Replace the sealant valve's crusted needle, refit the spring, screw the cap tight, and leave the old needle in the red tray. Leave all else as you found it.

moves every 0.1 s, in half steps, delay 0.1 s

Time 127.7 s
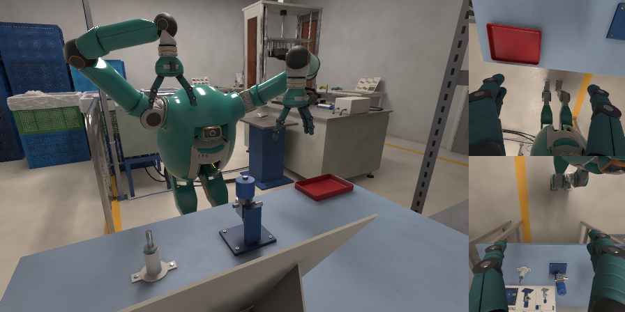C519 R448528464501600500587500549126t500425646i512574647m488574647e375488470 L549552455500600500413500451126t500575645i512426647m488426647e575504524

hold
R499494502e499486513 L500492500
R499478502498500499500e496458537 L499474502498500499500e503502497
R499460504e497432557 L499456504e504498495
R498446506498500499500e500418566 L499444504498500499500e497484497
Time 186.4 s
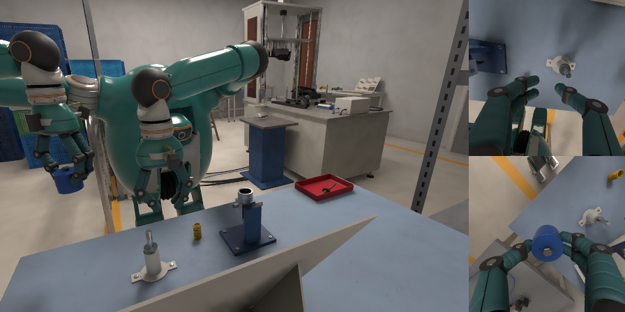C519 R412552371500600500597500477039t500471645i512527646m488528647e338503380 L461568366500600501413500450024t500521646i512480647m488480646e510496424

L458508469498508499500
L480502484
hold
L500500500499500502500
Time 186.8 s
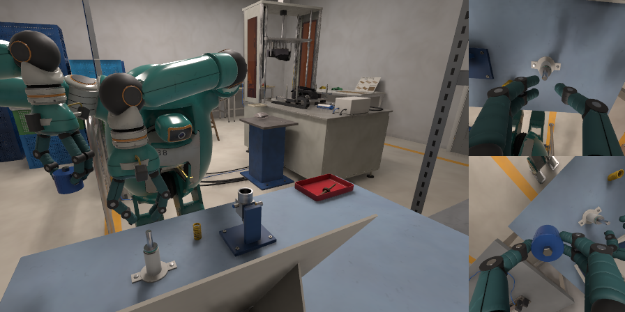C519 R412552371500600500597500477039t500471645i512527646m488528647e338503380 L453569360501600500411501454024t500521646i512480647m488480646e496501420

hold
L500502500i500501500
L501512498t500496499i500503499m500502500
L503526500t500498500i500501500
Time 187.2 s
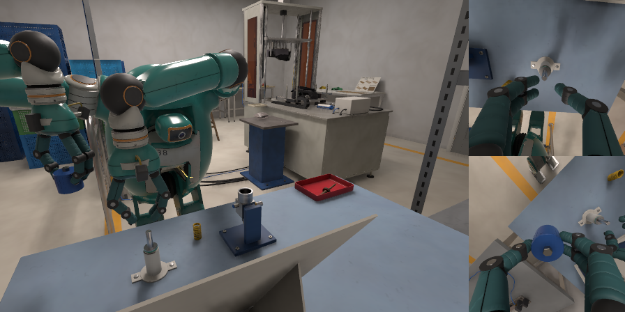C519 R412552371500600500597500477039t500471645i512527646m488528647e338503380 L453569360500600500411500454024t500521645i512481647m488480646e497501420

L502536501t500497499i500503499
L500540500t500501500i500499500
L500536500t500501500
L500526500i500499500
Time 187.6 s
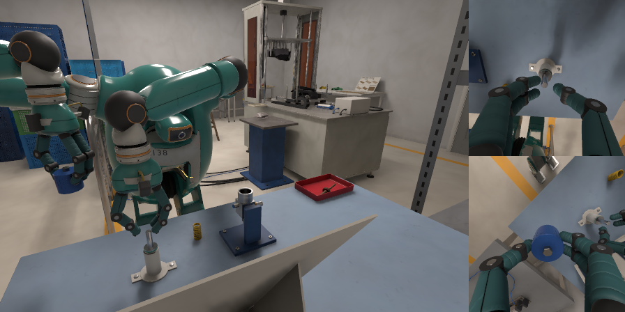C519 R412552371500600500597500477039t500471645i512527646m488528647e338503380 L454577360500600500411500455020t500519645i512482646m488482646e497505419

L500514500
Rm500482495
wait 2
Lt500496500i500504500m500504500
hold
Li500504500m500504500
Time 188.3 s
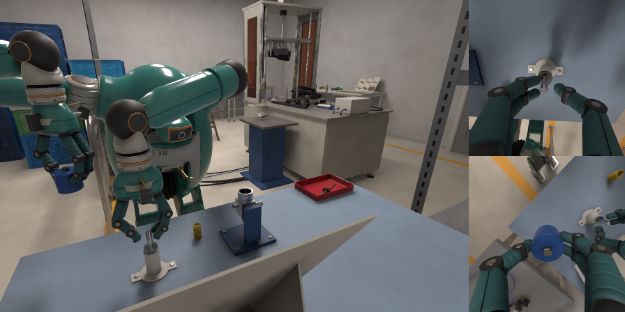C519 R412552371500600500597500477039t500471645i512527646m488528647e338503380 L454580360500600500411500454020t500519645i512482646m488482646e497507419

Lt500496500i500504500m500504500
Lt500496500i500504500m500504500
Li500504500m500504500
Lt500496500i500504500m500504500
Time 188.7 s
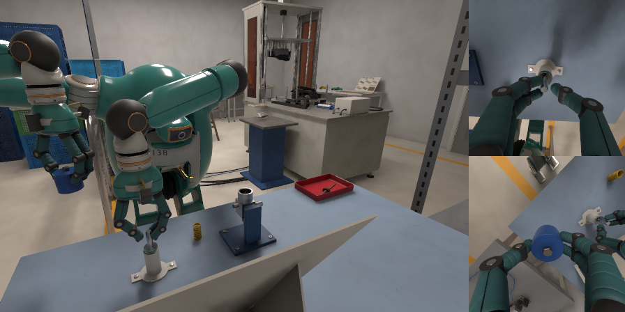C519 R412552371500600500597500477039t500471645i512527646m488528647e338503380 L454580360500600500411500454010t500514645i512487646m488487646e497507419

Lt500496500i500504500m500504500
Lt500496500i500504500m500505500
Lt500498500i500502500m500502500
Lt500498499i500502499m500502499
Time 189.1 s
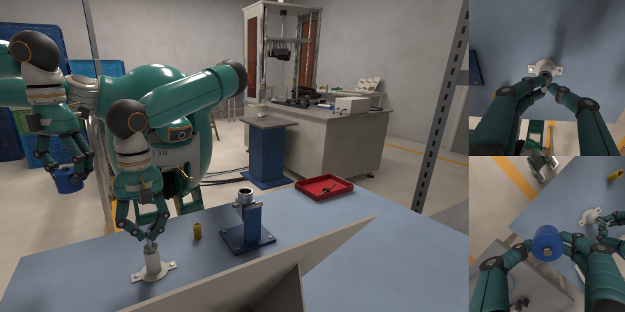C519 R412552371500600500597500477039t500471645i512527646m488528647e338503380 L454580360500600500411500454003t500510645i512490647m488491647e497507419

Lt500496498i500503498m500503498
L500492500
L500476500t500495498i500504498m500504498
L500456500i500504499
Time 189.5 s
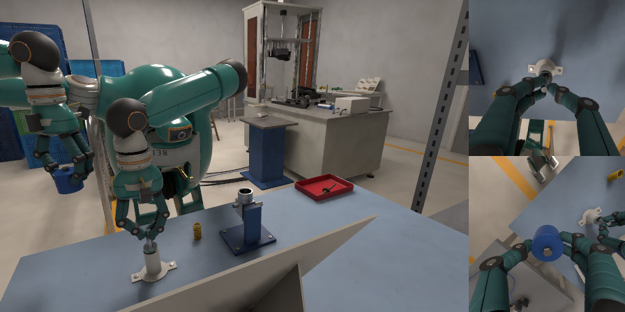C519 R412552371500600500597500477039t500471645i512527646m488528647e338503380 L454579360500600500411500455001t500510645i512491646m488492646e497507419

L502438501m500503499
L502428501
L502426501
L512430507
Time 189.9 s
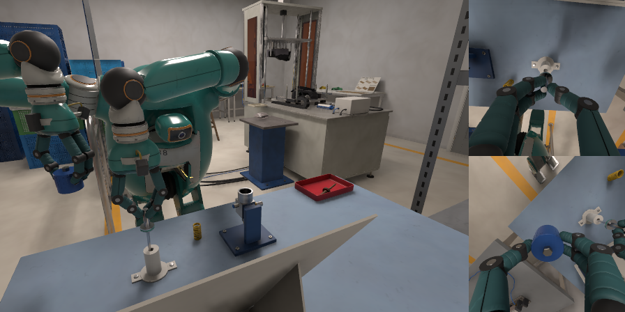C519 R412552371500600500597500477039t500471645i512527646m488528647e338503380 L454565360500600500411500455000t500509645i512491647m488492646e497500420

L529430515
L547436524e549450521
L564446535
L575456544
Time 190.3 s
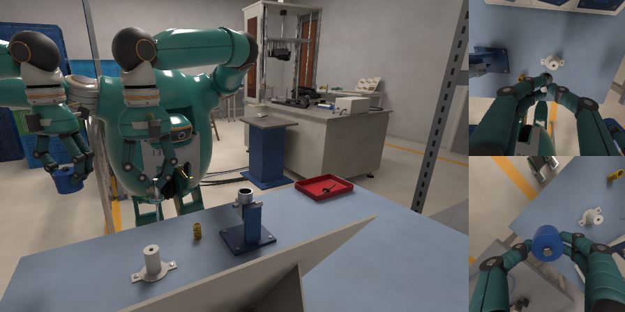C519 R412552371500600500597500477039t500471645i512527646m488528647e338503380 L461551364500600499411500455000t500509645i512491647m488492646e504490423

L581462546
L582472547
L582484547
L584492549
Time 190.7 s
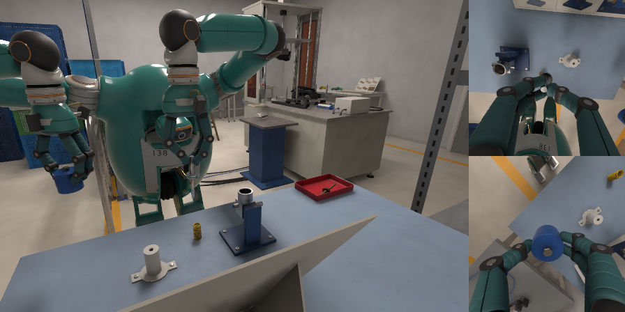C519 R412552371500600500597500477039t500471645i512527646m488528647e338503380 L479543375500600499411499454000t500509645i512491647m488492646e522483433

L585496547
L584502546e566494555
L578510544e559498554
L564512538e548504546
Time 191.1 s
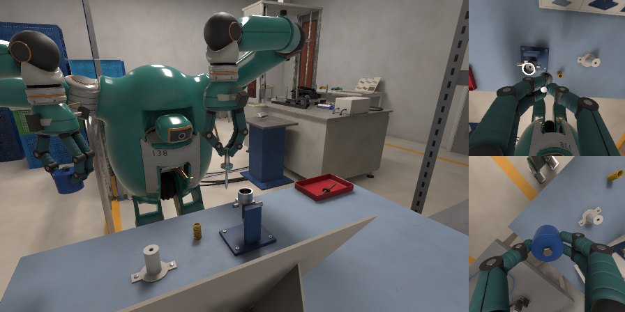C519 R412552371500600500597500477039t500471645i512527646m488528647e338503380 L497544386500600499411499455000t500509645i512491647m488492646e539482445

L546510526
L527508514
L511502506
L502500501
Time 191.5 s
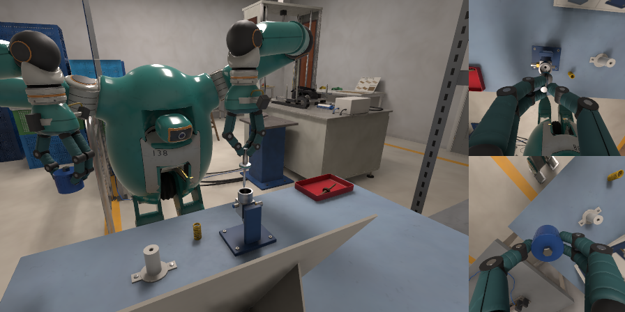C519 R412552371500600500597500477039t500471645i512527646m488528647e338503380 L506546391500600500411500455000t500509645i512491647m488492646e546483453

hold
hold
L497508500501500496500
L497514500501500493500
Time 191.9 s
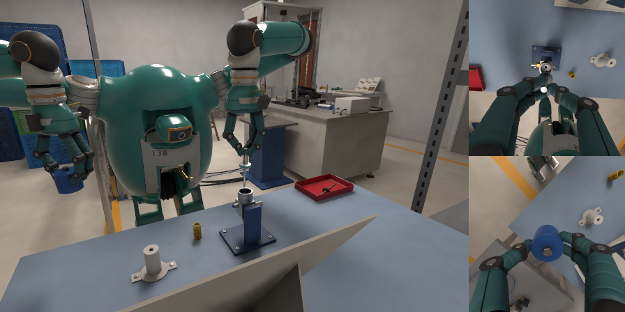C519 R412552371500600500597500477039t500471645i512527646m488528647e338503380 L506546391500600500411500454000t500509645i512491647m488492646e547483453

L497518500501500493500
L497522500499500494500
L497524500
L500524500
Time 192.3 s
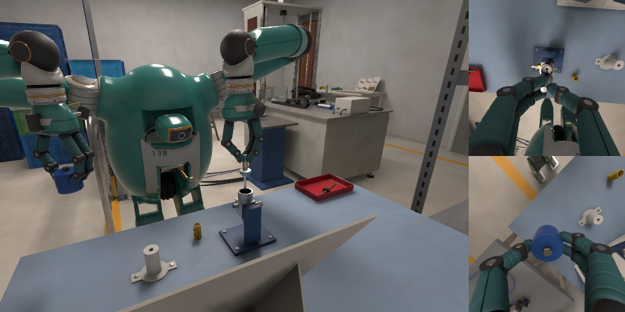C519 R412552371500600500597500477039t500471645i512527646m488528647e338503380 L505550391505600500411505454000t500509645i512491647m488492646e545484451

L500520500
L500516500
L500514500
L500512500
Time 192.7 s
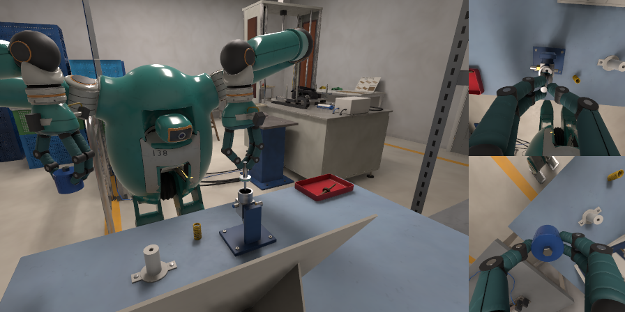C519 R412552371500600500597500477039t500471645i512527646m488528647e338503380 L505555391505600500411505454000t500509645i512491647m488492646e546486450

L500506500
L500502500
hold
hold
L500512500
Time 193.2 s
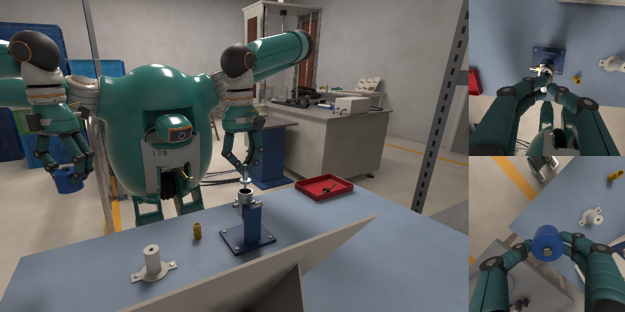C519 R412552371500600500597500477039t500471645i512527646m488528647e338503380 L505556391505600500411505454000t500509645i512491647m488492646e546487450

L500526500
L499532502
L500530500
L500528500
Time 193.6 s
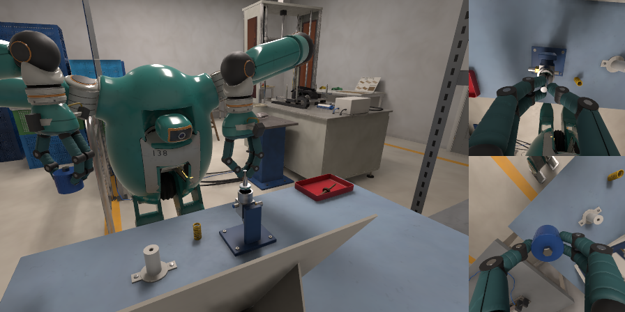C519 R412552371500600500597500477039t500471645i512527646m488528647e338503380 L505561391505600500411505454000t500509645i512491647m488492646e546489449

L500530500e498508493
L500526500
L500518500
L500510500
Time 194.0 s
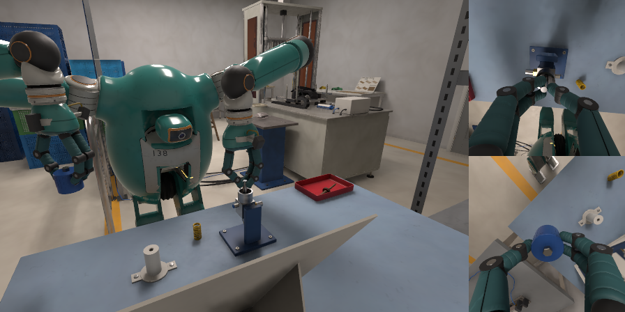C519 R412552371500600500597500477039t500471645i512527646m488528647e338503379 L505567391505600500411505455000t500509645i512491647m488492646e546491448

hold
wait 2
Lt500501499i500499499m500498500
Lt500510501i500491500m500490501
Lt500516501i500487500m500486501
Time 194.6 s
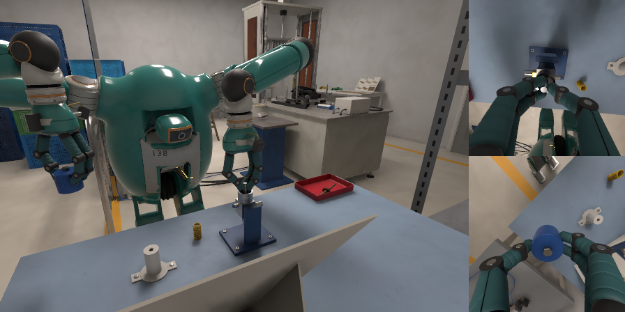C519 R412552371500600500597500477039t500471645i512527646m488528647e338503379 L505568391505600500411505454001t500509645i512491646m488492646e546492448

Li500485501m500484501
Lt500509500i500490500
Lm500494500
Lm500498500
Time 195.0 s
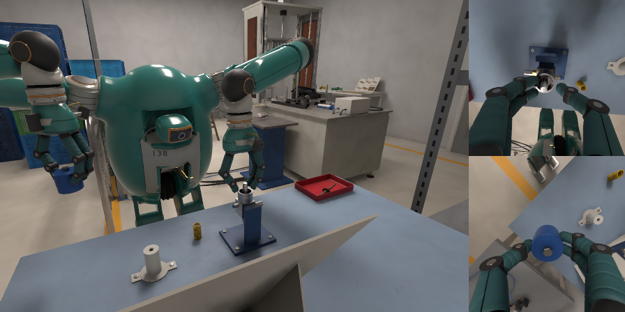C519 R412552371500600500597500477039t500471645i512527646m488528647e338503379 L505568391505600500411505455030t500524646i512477647m488477647e546492448

L500496500
L500480500
L497464500
L477456500502500501500
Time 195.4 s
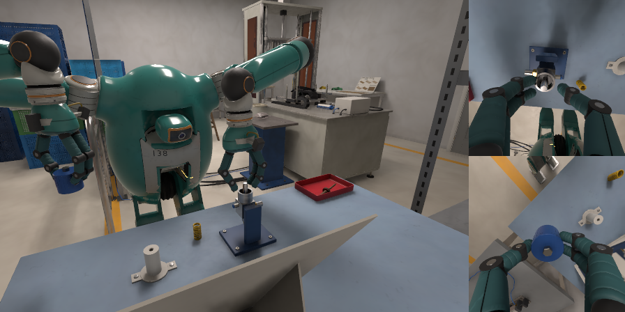C519 R412552371500600500597500477039t500471645i512527646m488528647e338503379 L505566391505600500411504455033t500525645i512475646m488475647e546491448

L450462499500500503500
L422486499501500506500
L409516499499500507500
L414550499e458518457
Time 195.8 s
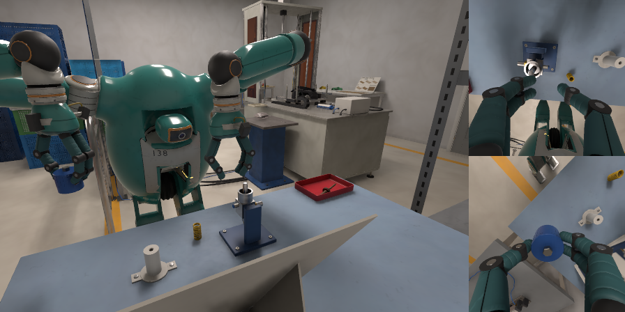C519 R412552371500600500597500477039t500471645i512527646m488528647e338503379 L495559391503600500411502454033t500525645i512475646m488475647e542488445

L432576499500500503500e461530456
L447592499e467544458
L460596499e473550463
L470572499
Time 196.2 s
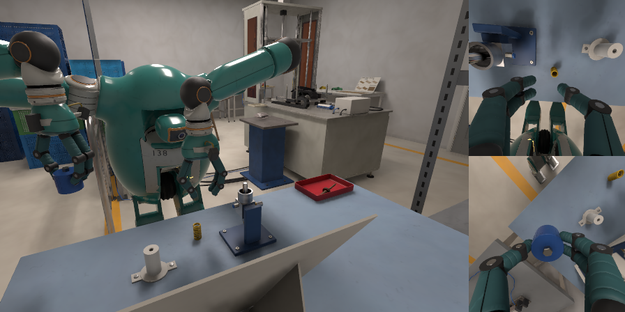C519 R412552371500600500597500477039t500471645i512527646m488528647e338503379 L479575390500600501411501454033t500525645i512475646m488475647e534495435

L480548499
L492524501
L497508500
L500500500
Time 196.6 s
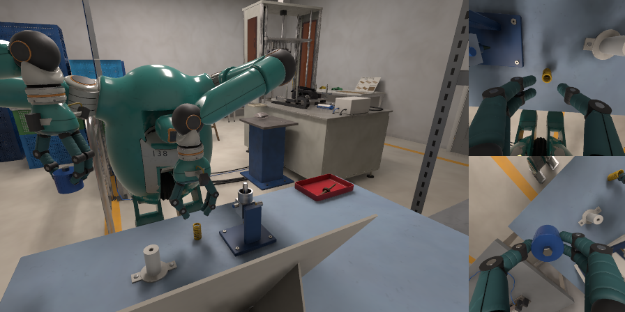C519 R412552371500600500597500477039t500471645i512527646m488528647e338503379 L474586390500600500411500454033t500525645i512475646m488475647e530501431

hold
L500502500m500501500
L498512499t500496499i500502500m500504499
L498524499t500499500m500502500
L498532499t500497499m500503499
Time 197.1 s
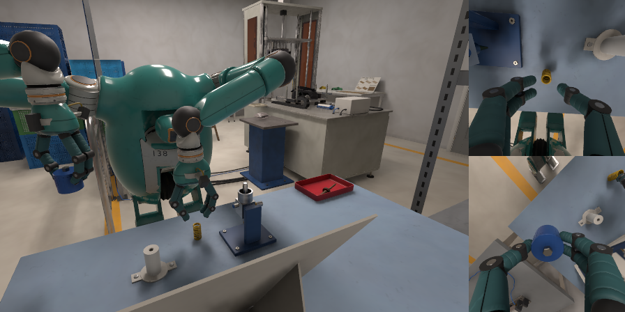C519 R412552371500600500597500477039t500471645i512527646m488528647e338503379 L474588390500600500411500455031t500524645i512476646m488477647e530502430

L498536499t500501500m500499500
L500532500m500499500
L499526502
L500516500
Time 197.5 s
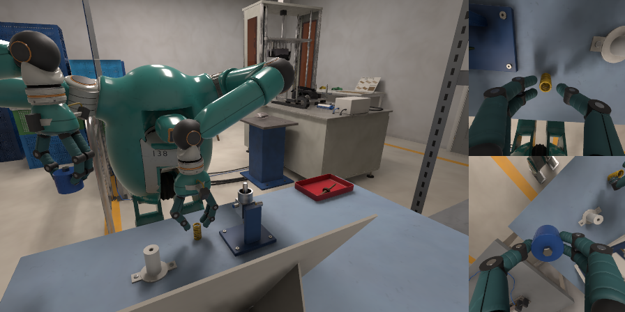C519 R412552371500600500597500477039t500471645i512527646m488528647e338503379 L474595390500600500411500455030t500524645i512477646m488477646e529506429

hold
L500500500
hold
Lt500497500i500503500m500504500
Li500504500m500505500
Lt500496500i500504500
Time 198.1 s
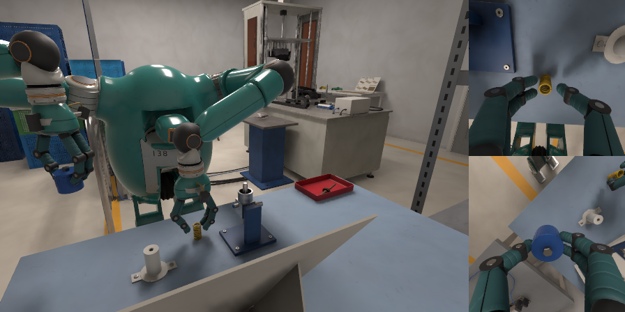C519 R412552371500600500597500477039t500471645i512527646m488528647e338503379 L474597389500600500411500455028t500523645i512478646m488478646e529507429

Lt500496500i500504500m500505500
Li500504500m500505500
Lt500496500i500504500
Li500504500m500505500
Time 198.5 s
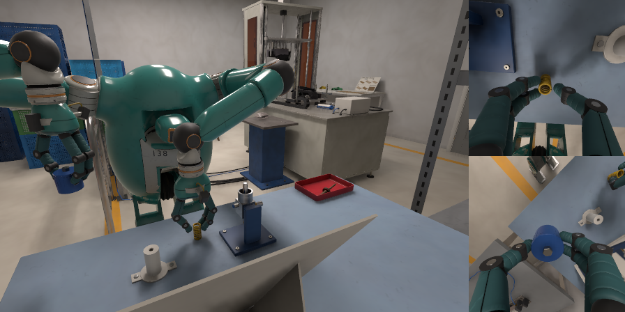C519 R412552371500600500597500477039t500471645i512527646m488528647e338503379 L474597389500600500411500455019t500519645i512483646m488484647e529507429

Lt500496500i500504500m500505500
Lt500501500i500505500m500505500
Lt500499499i500501499m500501499
Lt500495498i500503498m500503498
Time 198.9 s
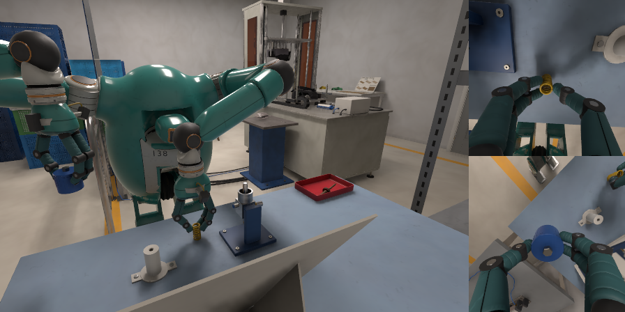C519 R412552371500600500597500477039t500471645i512527646m488528647e338503379 L474596390500600500411500455015t500518645i512486647m488487647e529507429

Lt500490497i500504498m500504498
L500498500m500505498
L500484500
L500464500i500506498m500506498
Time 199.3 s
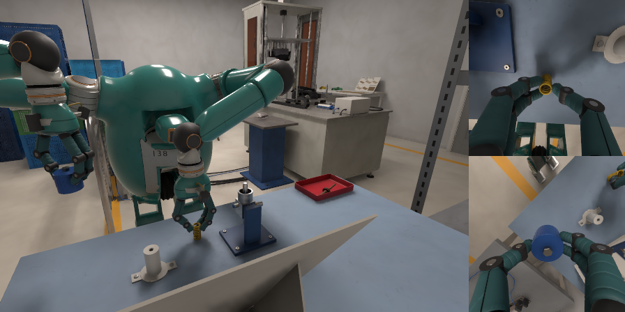C519 R412552371500600500597500477039t500471645i512527646m488528647e338503379 L474596390500600500411500455013t500516645i512485646m488487646e529507429

L503436500
L506412499
L516402500
L527406501e521444532
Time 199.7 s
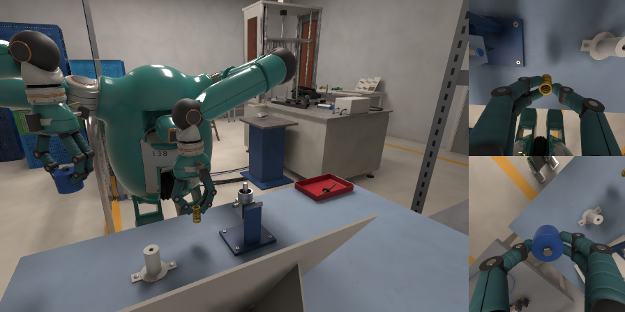C519 R412552371500600500597500477039t500471645i512527646m488528647e338503379 L475581389500600500411500455012t500516645i512485646m488487646e530500431

L537408501
L546410500
Rm500481494 L559426503
L570440502
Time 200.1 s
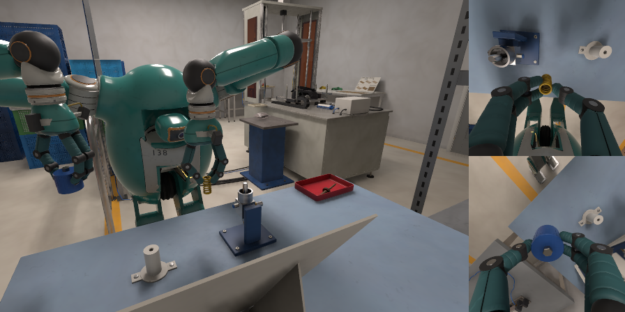C519 R412552371500600500597500477039t500471645i512527646m488528647e338503380 L484561390500600500411500454012t500516645i512485646m488487646e536489439

L583466502
L586488501
L568500501
L546502500
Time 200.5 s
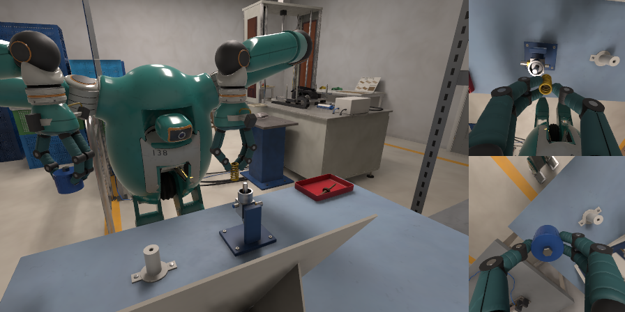C519 R412552371500600500597500477039t500471645i512527646m488528646e338503380 L501554391500600500411500454012t500516645i512485646m488487646e545487449

L523502500
hold
hold
hold
L500506500501500498500
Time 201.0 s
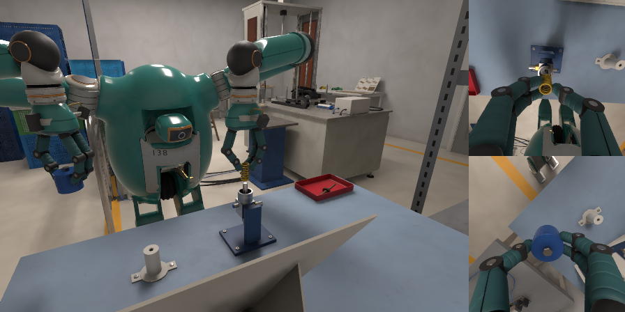C519 R412552371500600500597500477039t500471645i512527646m488528646e338503380 L506555391500600500411500455012t500516645i512485646m488487646e548488451

L501510498502500497500
L501514498e495498493
L500516500
L499518502
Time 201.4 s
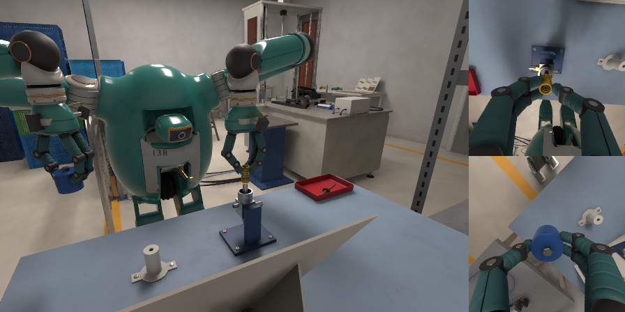C519 R412552371500600500597500477039t500471645i512527646m488528646e338503379 L506557391501600501411502454012t500516645i512485646m488487646e547488450

L502516501
hold
L500504500
hold
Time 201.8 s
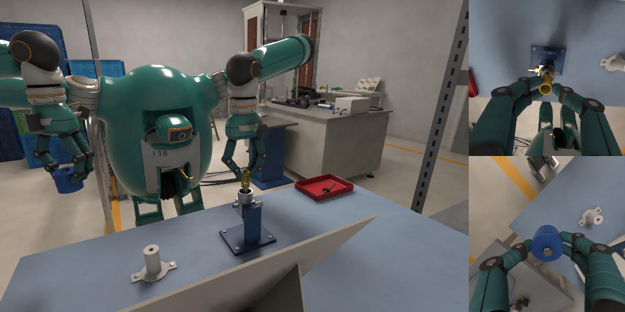C519 R412552371500600500597500477039t500471645i512527646m488528646e338503379 L506560391501600502411502455012t500516645i512485646m488487646e547489450

hold
L500508500
L500518500
L500524500
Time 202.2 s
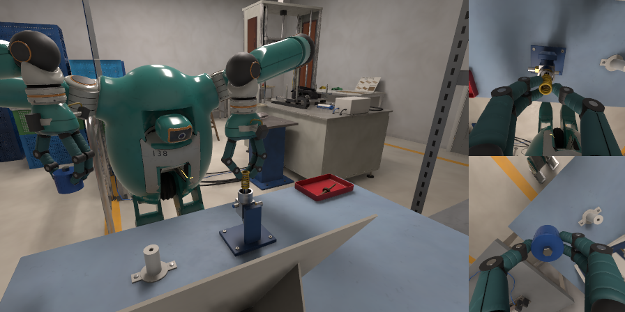C519 R412552371500600500597500477039t500471645i512527646m488528646e338503379 L506561391501600501411502455012t500516645i512485646m488487646e547489450

L500526500
L500524500
L500516500
L500506500
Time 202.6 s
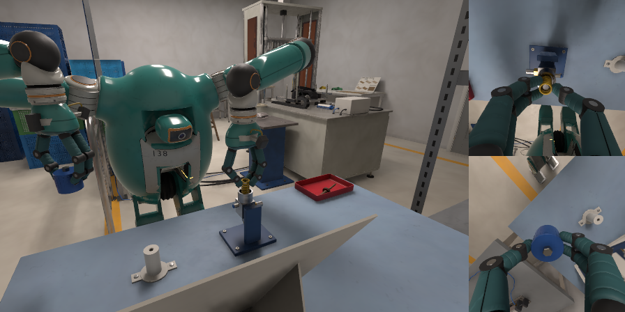C519 R412552371500600500597500477039t500471645i512527646m488528646e338503379 L506566391502600502411502454012t500516645i512485646m488487646e548492449

L500502500
hold
hold
Lt500495498i500505498m500505498
R503500500 L500498500t500498499i500502499m500502499
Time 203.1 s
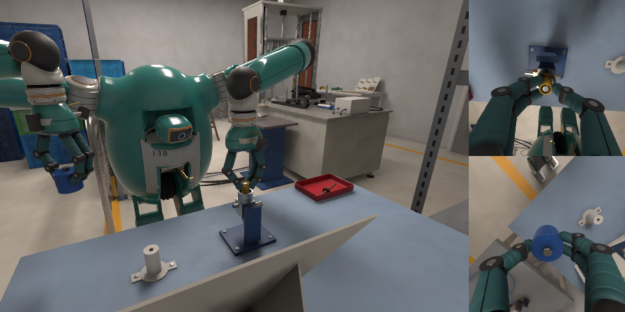C519 R412552371500600500597500477039t500471645i512527646m488528646e338503379 L506567391502600501411502455012t500516645i512485646m488487646e548493449

R518500504 L500496500t500501500i500499500m500499500
R535500507500498500500 L500494500t500502500i500498500m500498500
R564502512 L500482500t500503500i500496500m500496500
R589502517500496500500 L503468500t500504500i500495500m500496500
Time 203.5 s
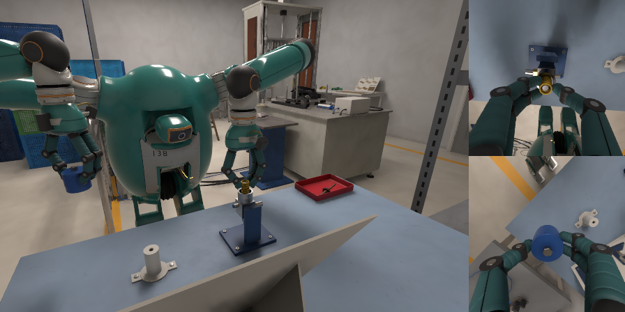C519 R417552372500600500597500478039t500471645i512527646m488528646e342504377 L506566391502600502411502455016t500518645i512484646m488485647e548492449

R599502520500494500500e604512452 L517456501t500508500i500492500m500490500
R600502518e607506462 L538452504
R602502519498496499500e608506470 L565460505
R601504521498494499500 L588476508
